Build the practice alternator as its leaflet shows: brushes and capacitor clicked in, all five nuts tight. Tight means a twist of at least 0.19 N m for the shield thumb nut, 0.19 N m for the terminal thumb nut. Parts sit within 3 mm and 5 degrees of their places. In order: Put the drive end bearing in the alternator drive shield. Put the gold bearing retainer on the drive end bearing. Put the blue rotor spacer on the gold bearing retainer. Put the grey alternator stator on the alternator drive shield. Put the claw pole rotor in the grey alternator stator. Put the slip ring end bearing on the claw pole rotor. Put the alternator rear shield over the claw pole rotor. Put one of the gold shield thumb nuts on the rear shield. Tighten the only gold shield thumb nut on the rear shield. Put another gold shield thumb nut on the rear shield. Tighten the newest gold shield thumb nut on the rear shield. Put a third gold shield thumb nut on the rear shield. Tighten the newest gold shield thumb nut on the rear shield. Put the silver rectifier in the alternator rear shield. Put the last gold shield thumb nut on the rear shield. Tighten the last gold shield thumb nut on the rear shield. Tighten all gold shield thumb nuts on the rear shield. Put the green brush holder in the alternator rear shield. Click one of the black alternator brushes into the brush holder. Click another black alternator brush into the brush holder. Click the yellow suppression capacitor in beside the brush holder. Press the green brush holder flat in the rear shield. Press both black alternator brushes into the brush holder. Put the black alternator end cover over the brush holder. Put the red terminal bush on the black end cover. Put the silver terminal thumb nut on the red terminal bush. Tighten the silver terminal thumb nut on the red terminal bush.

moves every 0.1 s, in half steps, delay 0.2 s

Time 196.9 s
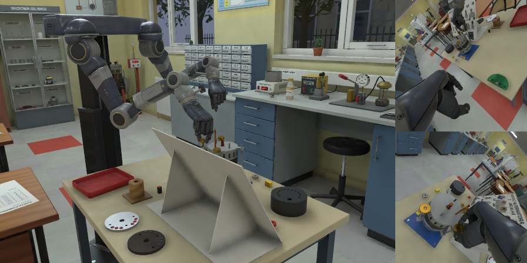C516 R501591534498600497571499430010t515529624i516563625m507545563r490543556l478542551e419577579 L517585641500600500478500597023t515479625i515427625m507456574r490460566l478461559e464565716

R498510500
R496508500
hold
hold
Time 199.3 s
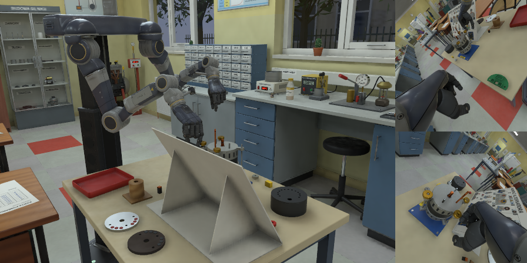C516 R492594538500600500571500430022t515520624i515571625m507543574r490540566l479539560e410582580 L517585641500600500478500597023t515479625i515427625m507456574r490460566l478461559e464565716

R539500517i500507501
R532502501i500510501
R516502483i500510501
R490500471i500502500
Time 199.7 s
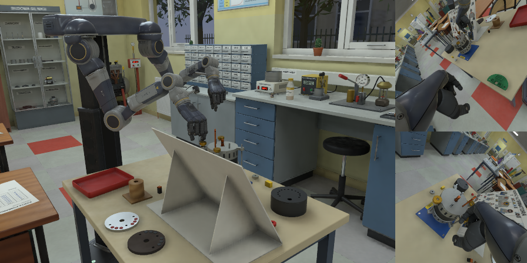C516 R498594542500600500571500430021t515521624i515570625m507543574r490540566l479539560e415580581 L517585641500600500478500597023t515479625i515427625m507456574r490460566l478461559e464565716

R473498468i500499500
R461498468i499496500
R456500476
R460500499i499488499
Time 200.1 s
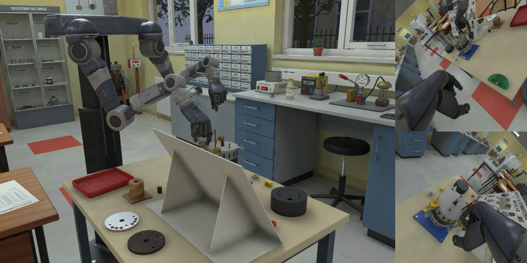C516 R498594537500600500572500431027t515521624i517582626m507543574r490540566l479539560e414580579 L517585641500600500477500597023t515479625i515427625m507456574r490460566l478461559e464565716

R478500518i500490499
R504498528i500498500
R521500532i500501500
R534500529i500503500
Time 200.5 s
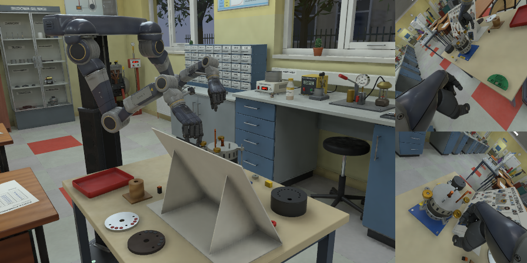C516 R492594537500600500571500430022t515520624i515571625m507543574r490540566l479539560e410582580 L516585641500600500478500597023t515479625i515427625m507456574r490460566l478461559e464565716

R538500519i500507501
R530502499i500509502
R514502483i500509501
R492498471i500501500
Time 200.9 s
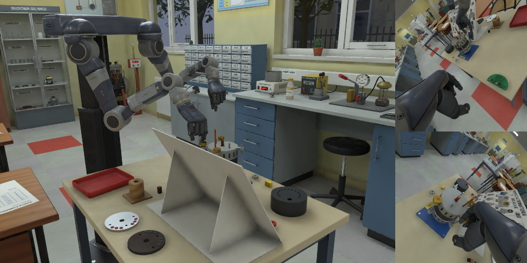C516 R498594542500600500571500430022t515521624i515571625m507543574r490540566l479539560e415580580 L517585641500600500478500597023t515479625i515427625m507456574r490460566l478461559e464565716

R473498468
R461498468
R454500474i498493499
R460502497i499488499
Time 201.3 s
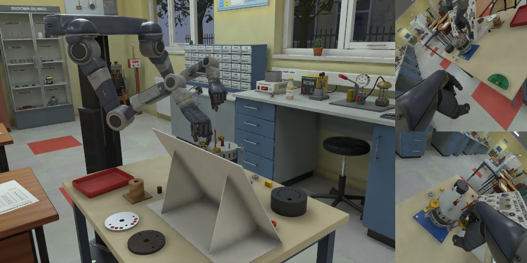C516 R499594538500600500572500431026t515521624i517579626m507543574r490540566l479539560e415580580 L517585641500600500477500597023t515479625i515427625m507456574r490460566l478461559e464565716

R476500518i500490499
R501498530i500498500
R521500532i500501500
R536500527
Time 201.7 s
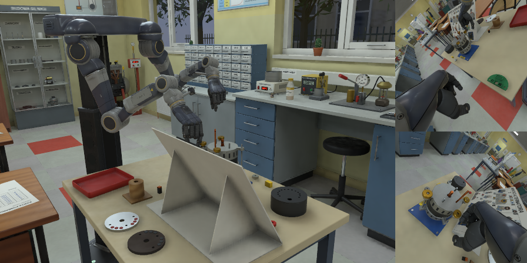C516 R491594537500600500571500430022t515520624i515571625m507543574r490540566l479539560e410582580 L516585641500600500478500597023t515479625i515427625m507456574r490460566l478461559e464565716

R538500519i500506501
R530502499i500509502
R514502481i500507501
R490498471i500501500
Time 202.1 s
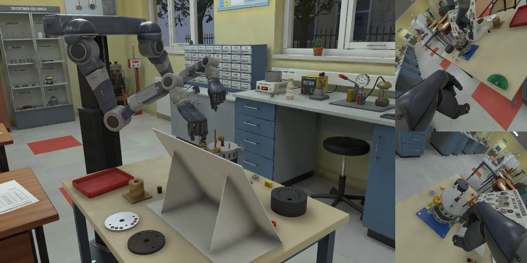C516 R497594542500600500571500430021t515521624i515569625m507543574r490540566l479539560e413580580 L517585641500600500478500597023t515479625i515427625m507456574r490460566l478461559e464565716

R473498470
R461498468
R454500472i498494499
R460500497i498488499
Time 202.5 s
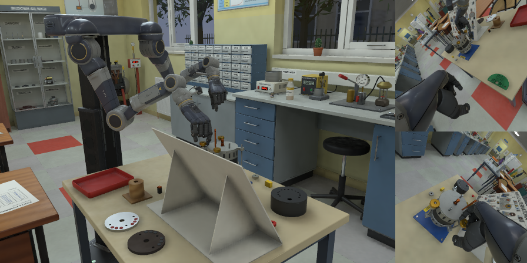C516 R499594539500600500572500431025t515521624i517579626m507543574r490540566l479539560e414580579 L517585641500600500477500597023t515479625i515427625m507456574r490460566l478461559e464565716

R476500518i500489499
R501498530i500498500
R521500532i500501500
R534500527
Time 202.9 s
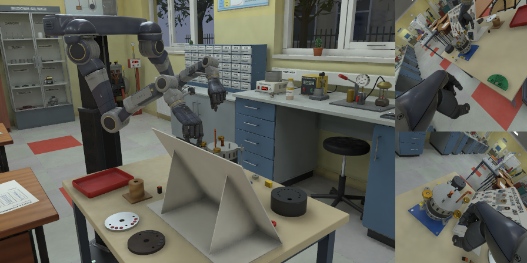C516 R491594537500600500571500430022t515520624i515572625m507543574r490540566l479539560e410582579 L516585640500600500478500597023t515479625i515427625m507456574r490460566l478461559e464565716

R538500519i500507501
R532502499i500509502
R514502483i500509501
R490498471i500502500
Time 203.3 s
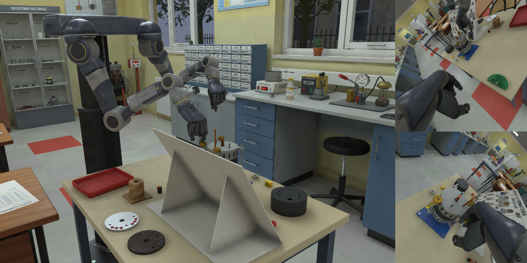C516 R498594542500600500571500430022t515521624i515571625m507543574r490540566l479539560e414580580 L517585641500600500478500597023t515479625i515427625m507456574r490460566l478461559e464565716

R473498468i500499500
R461500468
R454500474i498493499
R462500499i499488499
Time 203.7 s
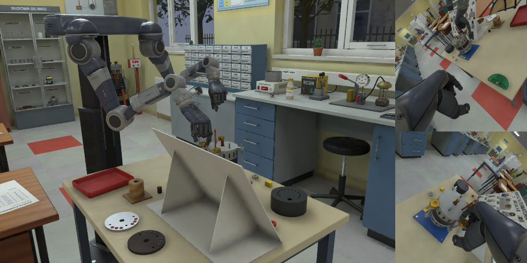C516 R499594538500600500572500431026t515521624i517580626m507543574r490540566l479539560e414580579 L517585641500600500477500597023t515479625i515427625m507456574r490460566l478461559e464565716

R478500518i500490499
R501500530i500498500
R521500532i500501500
R536498527i500503500
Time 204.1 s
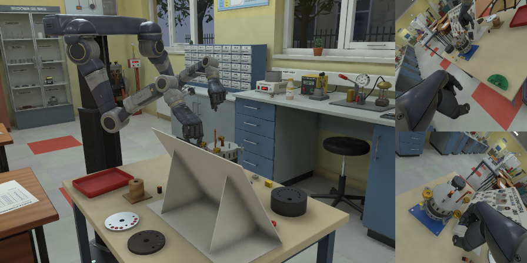C516 R491594537500600500571500430022t515520624i515571625m507543574r490540566l479539560e410582580 L516585641500600500478500597023t515479625i515427625m507456574r490460566l478461559e464565716

R540500520i500507501
R530502499i500509501e526490506
R514502483i500509501
R490498473i500502500
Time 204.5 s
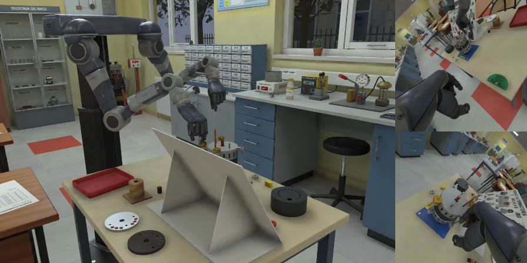C516 R498594542500600500571500430022t515521624i515571625m507543574r490540566l479539560e414580581 L517585641500600500478500597023t515479625i515427625m507456574r490460566l478461559e464565716

R473498468
R461498468i499498500
R454500474i498494500
R462500497i499488499
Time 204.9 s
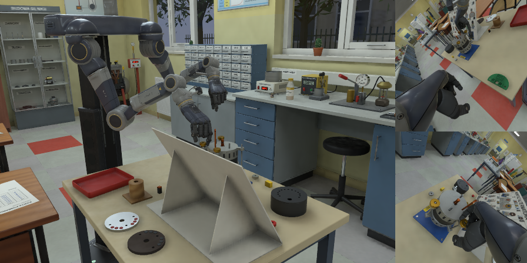C516 R499594539500600500572500431026t515521624i517580626m507543574r490540566l479539560e415580580 L517585641500600500477500597023t515479625i515427625m507456574r490460566l478461559e464565716

R478500518i500490499
R501500530i500498500
R521500532
R536500527i500502500
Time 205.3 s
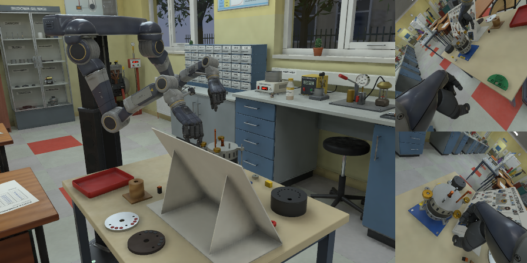C516 R492594537500600500571500430022t515520624i515572625m507543574r490540566l479539560e410582580 L516585641500600500478500597023t515479625i515427625m507456574r490460566l478461559e464565716

R538500521i500506501
Ri500509501
Ri500508501
R496498500i500501500
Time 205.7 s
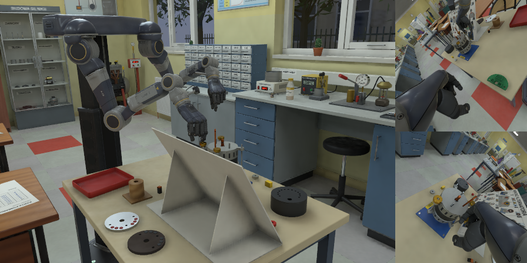C516 R497594543500600500571500430020t515521624i515568625m507543574r490540566l479539560e413580581 L517585641500600500478500597023t515479625i515427625m507456574r490460566l478461559e464565716

hold
R498498498i500498500
R505498490
R506496482
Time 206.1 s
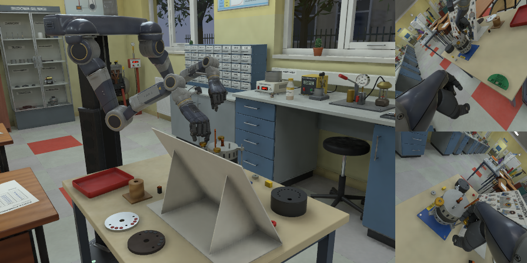C516 R498594543500600500571500430023t515521624i515574625m507543574r490540566l479539560e414580581 L517585641500600500478500597023t515479625i515427625m507456574r490460566l478461559e464565716

R492498471
R475498466i499503500
R459500462
R451500464498504500500i497503500
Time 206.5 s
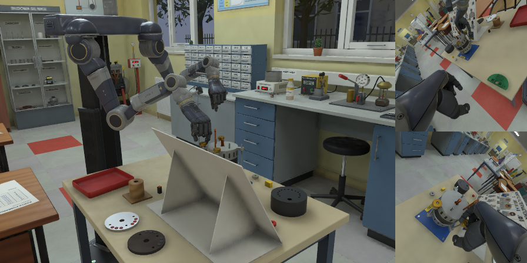C516 R499594540500600501572500431022t515520624i517571625m507543574r490540566l479539560e414580580 L517585641500600500477500597023t515479625i515427625m507456574r490460566l478461559e464565716

R448500473
R453502484i493495499
R477504512i493481499
R513500535i498484498
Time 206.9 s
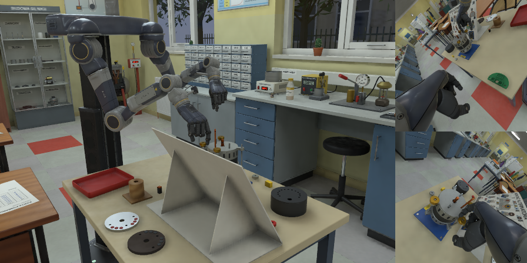C516 R495593538501600500574499432032t515520624i520591626m507543574r490540566l479539560e411581580 L518585642500600500477500597023t515479625i515427625m507456574r490460566l478461559e464565717

R535498535i500496500
R542500524
R534502503i500506501
R514502481i500506501
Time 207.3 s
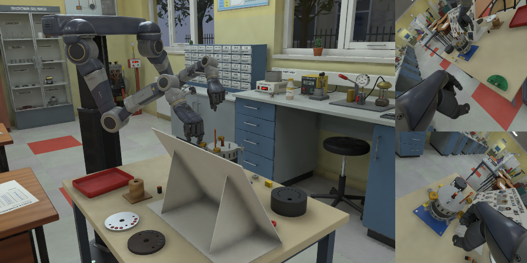C516 R494594541501600500571500430020t515520624i515567624m507543574r490540566l479539560e411581581 L516585640500600500478500597023t515479625i515427625m507456574r490460566l478461559e464565716

R489500469
R471498467
R459498464
R451500466i498501499
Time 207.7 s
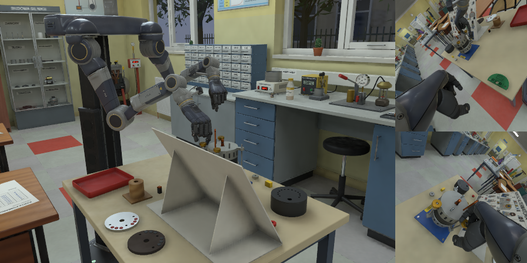C516 R499594540501600500572500431022t515521624i517572626m507543574r490540566l479539560e414580580 L517585641500600500478500597023t515479625i515427625m507456574r490460566l478461559e464565716

R450504478i496494499
R467502509i498486499
R497498530
R523498536i500498500
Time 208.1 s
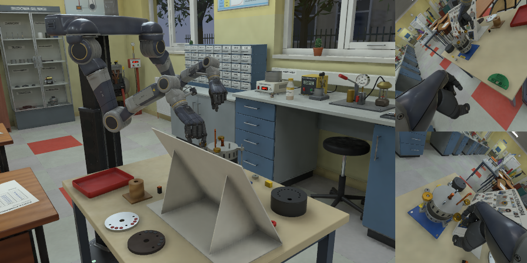C516 R492594535500600500572500430024t515520624i515576626m507543574r490540566l479539560e409582580 L517585640500600500478500597023t515479625i515427625m507456574r490460566l478461559e464565716

R536500529
R538500519i501504501
R528502498i500507501
R512502483
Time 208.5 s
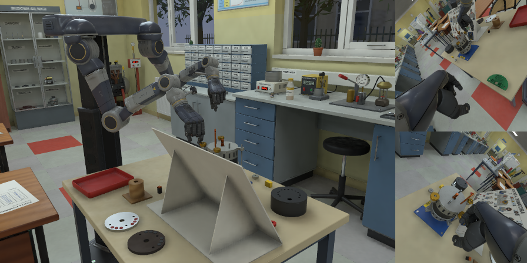C516 R495594541500600500571500430020t515520624i515568625m507543574r490540566l479539560e411581581 L516585641500600500478500597023t515479625i515427625m507456574r490460566l478461559e464565716

R490498471i500502500
R473498468
R459498464i498501500
R453500466i497499499
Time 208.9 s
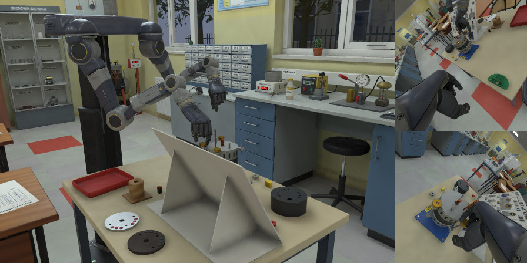C516 R499594540501600500572500431023t515521624i518573626m507543574r490540566l479539560e414580580 L517585641500600500477500597023t515479625i515427625m507456574r490460566l478461559e464565716

R451502482i496490499
R471502514i498486499
R499498532i499495500
R523498536i500499500
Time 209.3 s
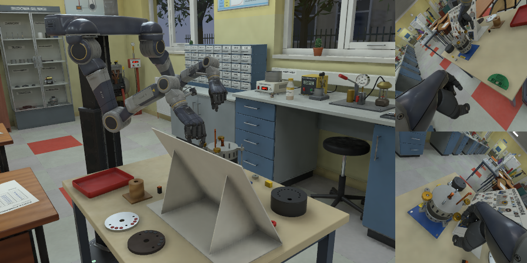C516 R491594535501600500571500430023t515520624i515575625m507543574r490540566l479539560e409582580 L517585640500600500478500597023t515479625i515427625m507456574r490460566l478461559e464565716

R536500527i501501500
R534502519i501504500
R519502508i500508501
Ri500505501
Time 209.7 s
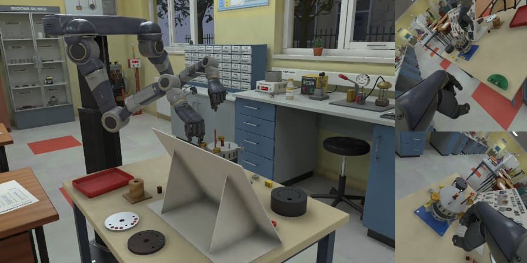C516 R496594542500600500571500430021t515521624i515569625m507543574r490540566l479539560e412581580 L517585641500600500478500597023t515479625i515427625m507456574r490460566l478461559e464565716

Ri500501500
Ri500499500
hold
R498500498
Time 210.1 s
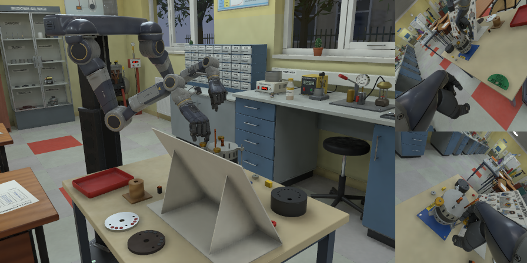C516 R498594543500600500571500430023t515521624i515575626m507543574r490540566l479539560e413581581 L517585641500600500478500597023t515479625i515427625m507456574r490460566l478461559e464565716

R505500492i500499500
R511500485
R500500476
R483500468
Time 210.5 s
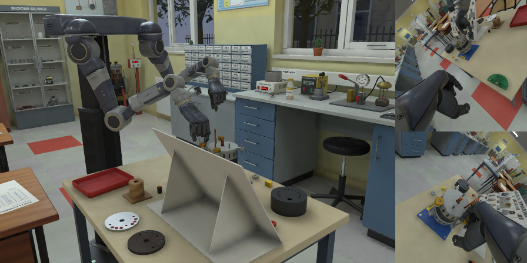C516 R499594542500600500572500430023t515521624i515573625m507543574r490540566l479539560e414580580 L517585641500600500478500597023t515479625i515427625m507456574r490460566l478461559e464565716

R469500465500502500500i499502500
R457500460i498503500
R455496458i495503500
R460492456i493501499
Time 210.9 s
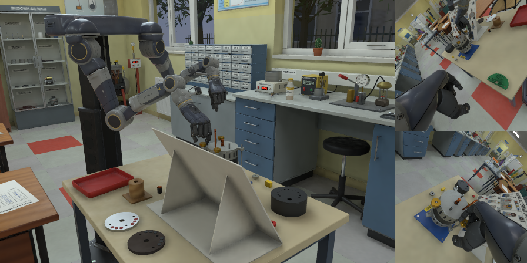C516 R499594539501600501573500432022t515520624i520572626m507543574r490540566l479539560e413581579 L518585642500600500477500597023t515479625i515427625m507456574r490460566l478461559e464565717

R464484457i490499499
R466476457t500494501i491501499
R450478455496516498500t500486500i488510498
R426490453496518496500t500478500i484520496
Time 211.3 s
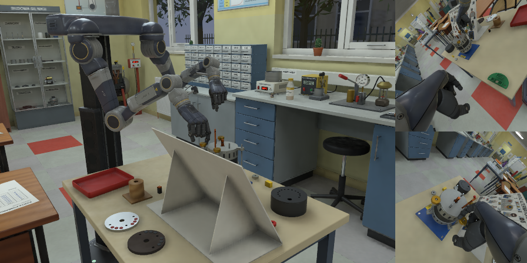C516 R497594539500600502576501435025t515521624i523578627m507543574r490540566l479539560e412581579 L518585642500600500477500597023t515479625i515427625m507456574r490460566l478461559e464565717

R421510489503510494500t500479500i496519499
R412516498505510494500t500485500i502511501
R406518500505510492500i504504501
R398518497505508492500
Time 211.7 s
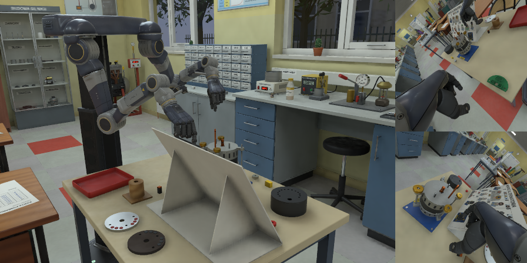C516 R483592531503600502570499429056t515499625i511598624m507543574r490540566l479539560e404583579 L516585639500600500478500598023t515479625i515427625m507456574r490460566l478461559e464565716

R394518491505508492500t500499500
R393520485505508492500
R396522475507508493500
R401524463507508491500
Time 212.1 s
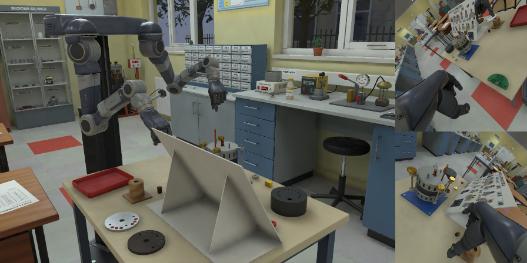C516 R460597531510599505565497424066t515492624i515601625m507543574r490540566l479539560e377585585 L517585641500600500478500597023t515479625i515427625m507456574r490460566l478461559e464565716

R414524446507510489500
R428526431509510489500
R447526417509510491500
R464524405507510491500
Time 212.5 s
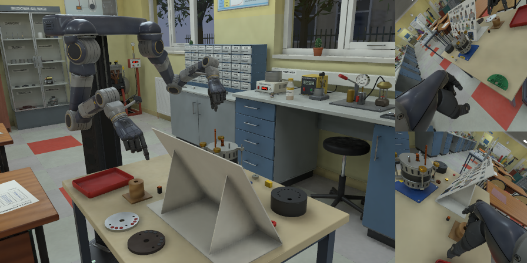C516 R440602522518598509559497419066t515492624i515602625m507543574r490540566l479539560e368583592 L517585641500600500478500597023t515479625i515427625m507456574r490460566l478461559e465565716

R481524400507508491500
R495522399507508493500
R505518398506508495500
R507518398506508495500e611480419
